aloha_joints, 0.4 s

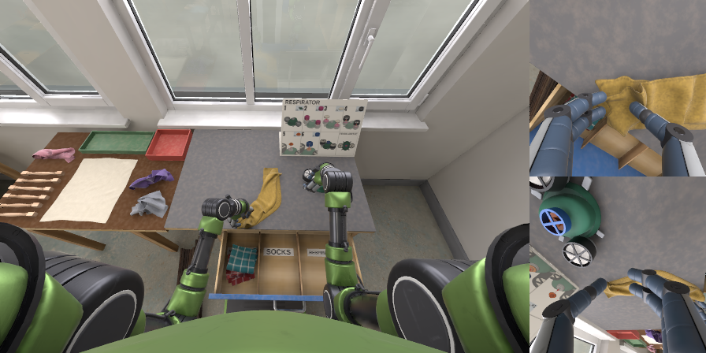R joints 1 -5 121 -1 -64 -153, 530 -194 892, 25 27 -93, -92 37 -14, 29, tips 0 -24 145, 12 22 147, -12 23 147. L joints -12 -16 117 28 -70 136, 397 101 786, 1 -2 -100, 58 -81 3, 31, tips 0 25 146, 12 -24 147, -12 -24 146. Torso joints 609. Base. Head 0 57. Camera 102 0 1601, 54 0 -84, 0 -100 0
[-0.210, -0.277, 2.041, 0.493, -1.226, 2.366, 0.25, 0.000, 0.025, 0.146, 0.012, -0.024, 0.147, -0.012, -0.024, 0.146, 0.022, -0.092, 2.118, -0.019, -1.123, -2.672, 0.23, 0.000, -0.024, 0.145, 0.012, 0.022, 0.147, -0.012, 0.023, 0.147, 0.609, 0.000, 0.000, 0.000, 0.002, 0.999]

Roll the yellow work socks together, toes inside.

[-0.228, -0.263, 2.017, 0.475, -1.222, 2.383, 0.25, 0.000, 0.025, 0.146, 0.012, -0.024, 0.147, -0.012, -0.024, 0.146, 0.022, -0.092, 2.118, -0.018, -1.123, -2.673, 0.24, 0.000, -0.024, 0.145, 0.012, 0.022, 0.147, -0.012, 0.023, 0.147, 0.609, 0.000, 0.000, 0.000, 0.002, 0.999]
